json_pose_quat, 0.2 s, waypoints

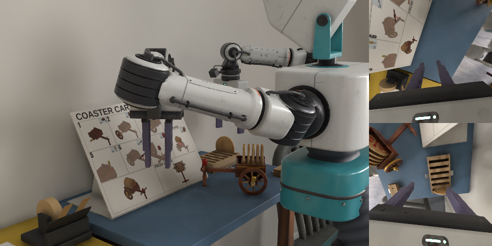R 495 -223 144, 0 1 -100, 96 -27 0, 104. L 400 250 148, 0 0 -100, -86 -51 0, 40. Camera -361 1077 492, 62 -76 -21, -78 -63 -1
{"right": {"position": [0.495, -0.223, 0.144], "rotation": [0.003, -0.797, -0.603, -0.001], "gripper": 0.104}, "left": {"position": [0.400, 0.250, 0.148], "rotation": [0.000, 0.868, -0.496, 0.002], "gripper": 0.040}}

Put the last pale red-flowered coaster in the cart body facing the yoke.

{"right": {"position": [0.535, -0.256, 0.124], "rotation": [-0.001, -0.741, -0.672, -0.002]}, "left": {"rotation": [-0.003, 0.867, -0.498, 0.004]}}
